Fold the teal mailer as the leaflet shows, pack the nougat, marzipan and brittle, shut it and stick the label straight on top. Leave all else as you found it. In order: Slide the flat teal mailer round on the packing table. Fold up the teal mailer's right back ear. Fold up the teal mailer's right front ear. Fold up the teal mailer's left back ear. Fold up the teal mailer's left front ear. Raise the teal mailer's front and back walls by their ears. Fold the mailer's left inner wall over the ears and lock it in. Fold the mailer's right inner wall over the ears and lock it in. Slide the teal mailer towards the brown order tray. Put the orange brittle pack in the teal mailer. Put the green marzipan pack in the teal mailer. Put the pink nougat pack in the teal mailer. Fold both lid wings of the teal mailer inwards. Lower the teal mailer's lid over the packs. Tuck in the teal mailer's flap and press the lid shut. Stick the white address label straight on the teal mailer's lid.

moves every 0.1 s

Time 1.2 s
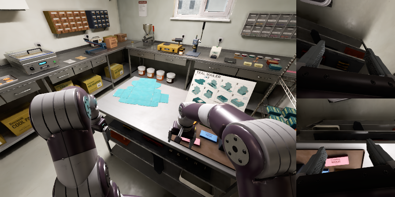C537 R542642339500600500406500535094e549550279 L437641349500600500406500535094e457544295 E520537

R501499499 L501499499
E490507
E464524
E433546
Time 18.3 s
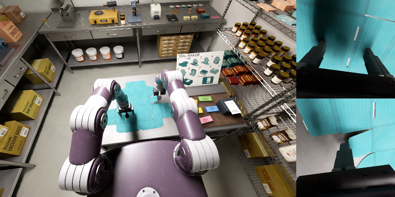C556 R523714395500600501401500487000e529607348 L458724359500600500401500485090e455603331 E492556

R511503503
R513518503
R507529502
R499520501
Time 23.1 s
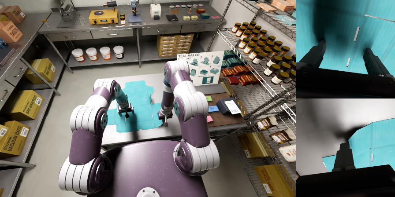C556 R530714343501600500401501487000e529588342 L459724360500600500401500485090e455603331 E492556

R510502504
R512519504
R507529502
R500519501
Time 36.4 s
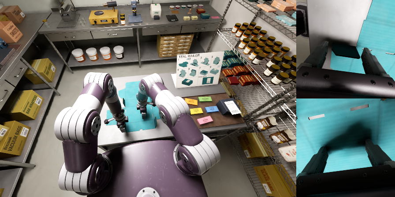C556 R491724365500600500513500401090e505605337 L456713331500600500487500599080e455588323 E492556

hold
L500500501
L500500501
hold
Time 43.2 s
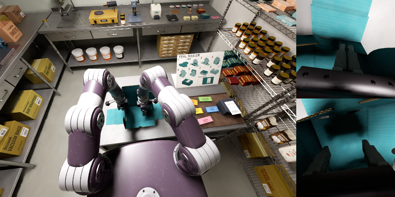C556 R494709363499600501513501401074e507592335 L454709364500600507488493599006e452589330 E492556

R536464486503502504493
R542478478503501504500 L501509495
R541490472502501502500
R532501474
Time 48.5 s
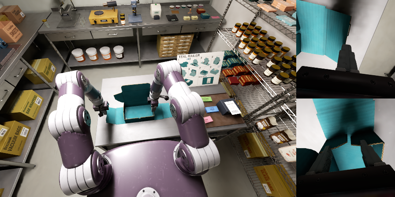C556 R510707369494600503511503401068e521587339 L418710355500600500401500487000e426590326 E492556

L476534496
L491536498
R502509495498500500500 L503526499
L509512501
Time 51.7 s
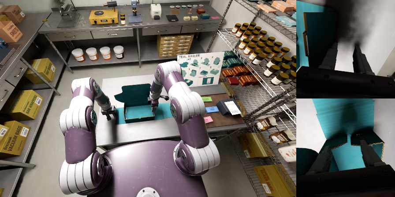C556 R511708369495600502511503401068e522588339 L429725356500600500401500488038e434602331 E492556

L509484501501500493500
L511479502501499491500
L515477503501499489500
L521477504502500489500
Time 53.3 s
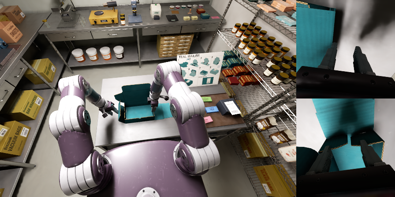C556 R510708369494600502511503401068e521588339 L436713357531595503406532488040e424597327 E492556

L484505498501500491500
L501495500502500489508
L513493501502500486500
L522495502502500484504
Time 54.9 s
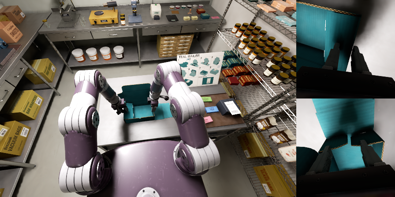C556 R510708370494600503511503401068e521588339 L457708359522598502403522487030e445589329 E492556

L495507498498500518500
L495509499498500516490
L496509499498500510479
L496509499499500504500
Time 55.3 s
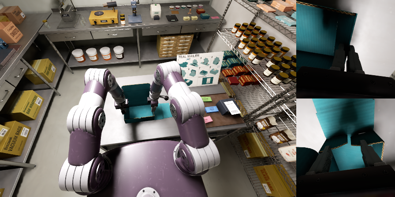C556 R510708370494600503511503401068e520589340 L455710360501600500401501488011e452589331 E492556

L496509499
hold
hold
L495509498499494504517
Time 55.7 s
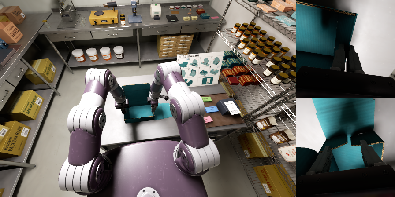C556 R510708370494600503511503401068e521589340 L456709360500600500401500488011e453589331 E492556

L493509497498486508534
L493506495498479510500
L495498495497474512516
L495495493495470513500
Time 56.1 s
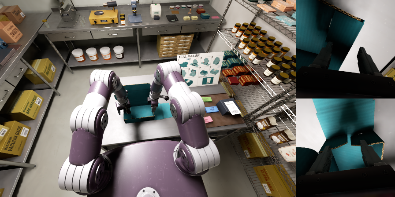C556 R510708370494600503511503401068e521588339 L455711357488599495409487461063e457591331 E492556

L498495493495468512515
L498494491494468512500
L501494491492467511515
L502494490492467509500
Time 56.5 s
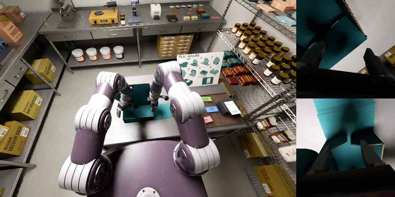C556 R510708370494600503511503401068e521588339 L455709354478595477441469426094e461595332 E492556

L505495492494467507486
L505499496500467503500
L505502502505469501500
L502501502505480501500
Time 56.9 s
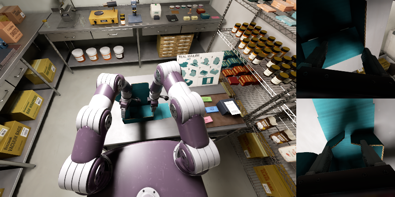C556 R510708369494600502511503401068e521588339 L459708353487594468482466408080e460598332 E492556

L499500501
hold
hold
L497502498498500500506
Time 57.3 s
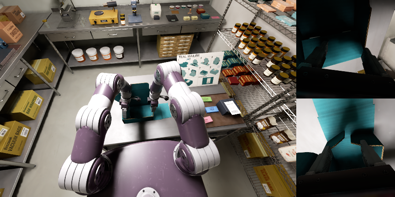C556 R510708369494600502511503401068e521588339 L460708353489594469488468406080e459597332 E492556

L497503496
L496504497497501501500
R501509496 L495505497497502501500
L495505497498502500500
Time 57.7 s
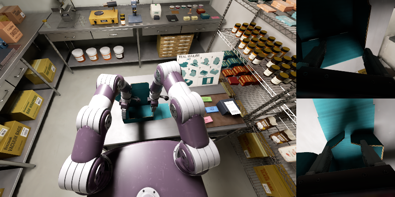C556 R510708369494600502511503401068e521588339 L459709353488594467485465407086e459599333 E492556

L495504498498502500500
L495504498
L495505498500500501500
hold
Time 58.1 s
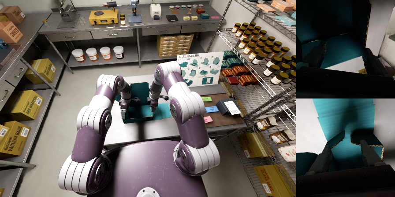C556 R510708370494600502511503401068e521588339 L458710353487593466485464408087e459600333 E492556

L495504498500500500500
hold
hold
L494506500500496500500
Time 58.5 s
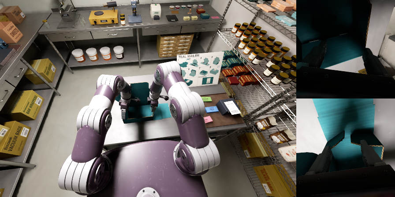C556 R510708370494600502511503401068e521588339 L458710353487593466485464408086e459600333 E492556

L493507502500492501500
L493507501501490501500
L493508501502489501500
L492508501502488501500
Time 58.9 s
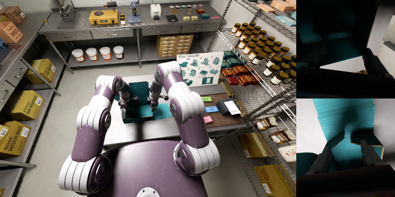C556 R509708370494600502511503401068e520589339 L457710354491593464497464407088e456602334 E492556

L493508500502489501500
L493507500503492502500
hold
hold
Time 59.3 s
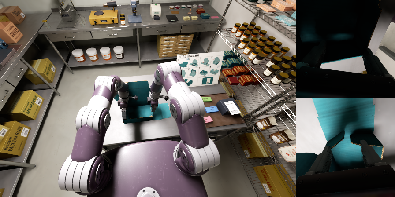C556 R509708370494600502511503401068e520588339 L457711354495593463504463407088e455603334 E492556

hold
hold
hold
L494510499
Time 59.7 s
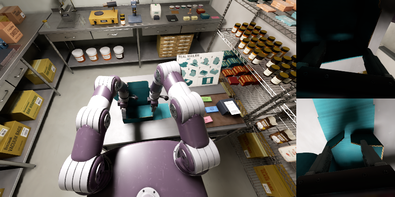C556 R509708370494600502511503401068e520588339 L457711354495593463504463407088e455603334 E492556

L495513499
L496515499503498502500
L497515499503499502500
L499516499503501501500
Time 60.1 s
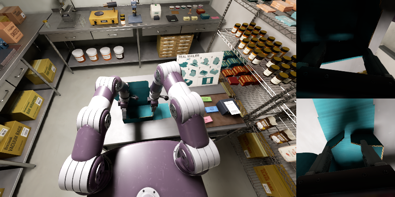C556 R510708370494600502511503401068e521589340 L457711354493592462504463407088e456604335 E492556

L500517500503503500500
L500517500
L500516500
L500516500
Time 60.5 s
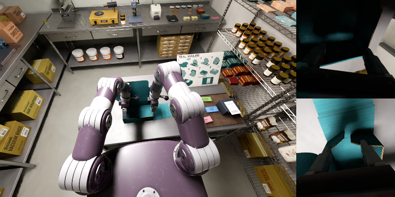C556 R510708370494600502511503401068e521589340 L458712354490591460502460408088e457606335 E492556

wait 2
L500517500
hold
L500518500
hold
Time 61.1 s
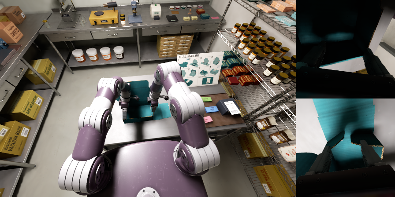C556 R510708370494600502511503401068e521589340 L458712354490591460502460408090e457606335 E492556

L500517500506500498507
L500517499
hold
hold
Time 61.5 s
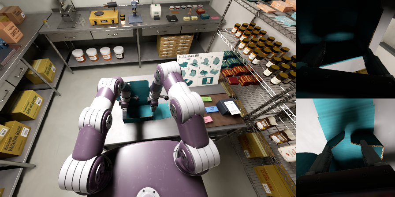C556 R510708370494600502511503401068e521589340 L458712354490591460502460408090e458606335 E492556

L499516499507495498500
L497516499507490498500
L498517500
L498518500507492501500
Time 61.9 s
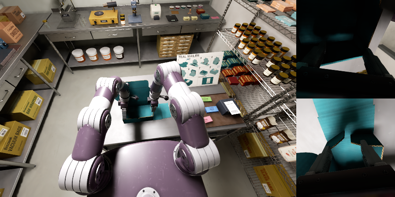C556 R510708370494600502511503401068e521589340 L457712354493591460503460408088e456605335 E492556

hold
hold
L497515500
L495511500507491501500
L495508499
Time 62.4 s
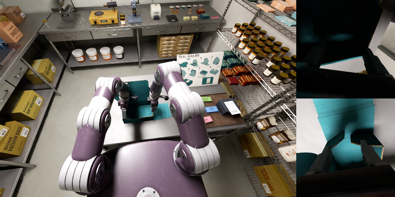C556 R510708370494600502511503401068e521588339 L457711354495592460504460408088e455605335 E492556

L494505500506492503500
L494505501
hold
hold
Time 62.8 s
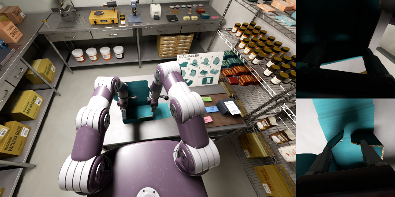C556 R509708370494600502512503401069e521588339 L457711353497592460506460408088e454604334 E492556

L495507501
L495509500506493504500
L495511500
L495513500
L496515500
L496517500
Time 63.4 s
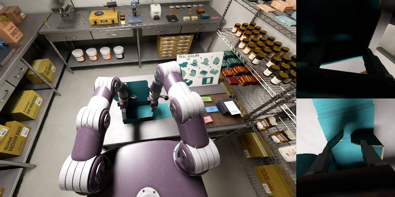C556 R509708370494600502512503401069e521589340 L457712353496592460506460408088e454604335 E492556

hold
hold
L496516500
L497516500507495503500
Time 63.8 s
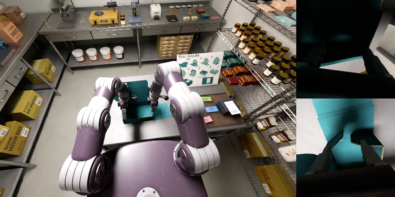C556 R510708370494600502511503401069e521589340 L457712353496591460507460409088e454605335 E492556

L498516500
L498516500507496502500
L498516500507497501500
hold
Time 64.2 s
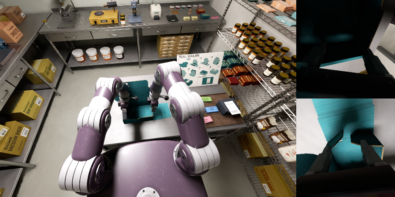C556 R510708370494600502511503401069e521589340 L457712353494591460507460409088e456606335 E492556

L498516500507497501500
hold
hold
L500509500507500500500
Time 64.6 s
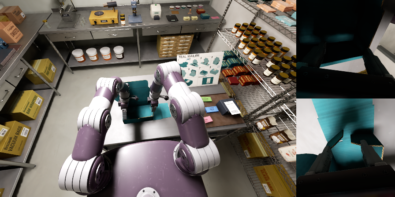C556 R510708370494600502511503401069e521589340 L457712353494591460507460409088e456606335 E492556

L501501500507505499490
L501495500507512498500
L500491502506518498500
L497491501503521498500
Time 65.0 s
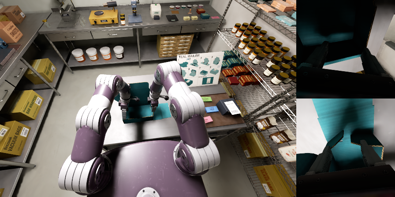C556 R510708370494600502511503401068e521588339 L458710352490594466494466406078e459598333 E492556

L494495499501521498500
L492498499500521498500
L491498499500522498492
L493502501502522497500
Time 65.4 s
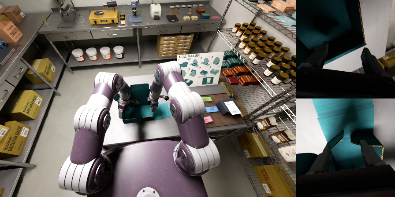C556 R510708369494600502511503401068e521588339 L455708352482595473459468414070e459595331 E492556

L495506502504521496500
L495506503505521495500
L495507503505521495482
L497507504504521494500
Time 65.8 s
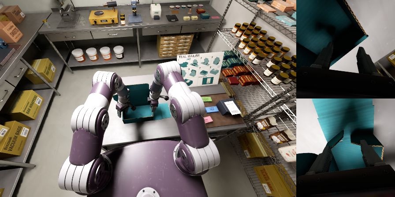C556 R510708369494600502511503401068e521588339 L453711353483597486431478431052e458593331 E492556

R500509496 L499508504503522493500
R496508495 L499508506504521493500
R492507494 L500508505504522493484
R489507494 L502509505503528490500
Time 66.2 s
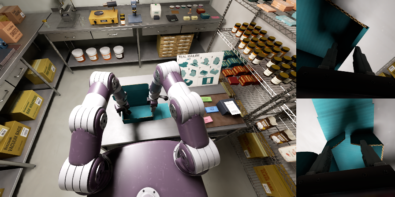C556 R508708369495600502511503401067e520588338 L452714355490599496410489457036e454593331 E492556

R488507494 L504510505503531489500
R491505495 L502507504502520493500
R496502496499500500493 L500502502501507497464
R503492497499504500500e499502499 Le499499504
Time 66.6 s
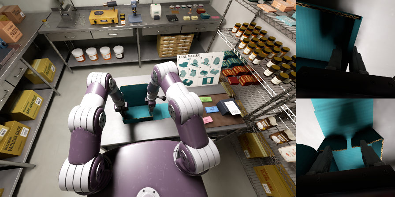C556 R506708368495600501510502401061e518588337 L453717357500600500401500485014e452595331 E492556

R511484498499511500472
R525487500500524500500
R537496501499536500474
R541501503499541499500
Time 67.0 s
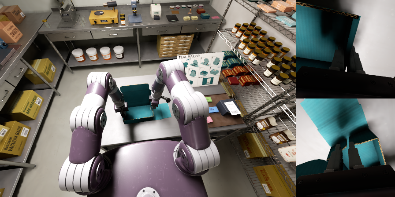C556 R516704368496600502476501403004e525584337 L453718357500600500401500485013e452595332 E492556

R541505503499541499495
R541512503499541499500 L500500499
R542519504498542498500
R542523505498542498500
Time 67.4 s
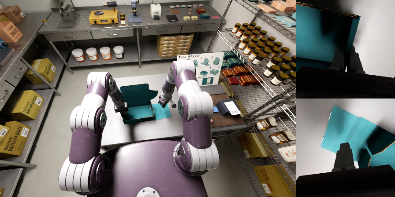C556 R534710369498600501422499437000e537589340 L453718357500600500401500485013e451595332 E492556

R540527505499540498500
R533531504500534499500
R525532503500525499500
R513525501500513499500
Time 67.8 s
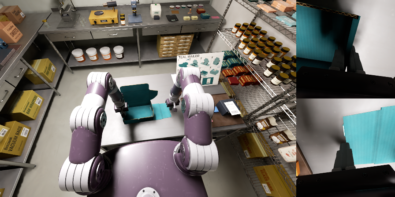C556 R549723371499600500401499483000e547602343 L453718357500600500401500485013e451595332 E492556

R503516499500504499500
R499508499
hold
hold
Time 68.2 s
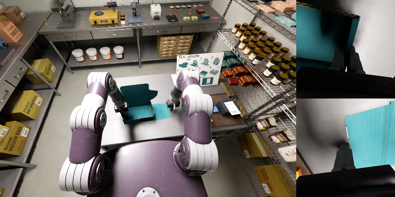C556 R550726372500600500401500487000e548605344 L453718357500600500401500485013e452596333 E492556

hold
R498503500500499500500 L500501500
R496502501500498500500 L500503500
R495502501
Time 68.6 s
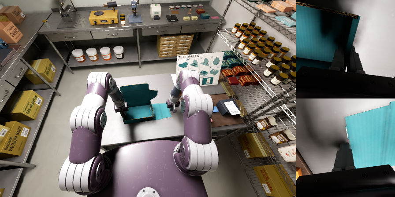C556 R550726372500600500401500487000e547605344 L453718357500600500401500485013e451596333 E492556

R494501501
R494499500
R495495500
R495489499
